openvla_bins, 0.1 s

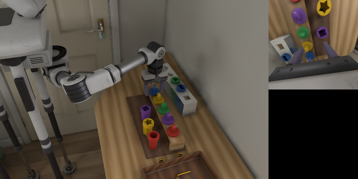R 94 9 1197, 2 78 63, -96 20 -21, 68. Camera 943, -1 -77 -64

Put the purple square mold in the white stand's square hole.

120 139 129 128 126 127 157
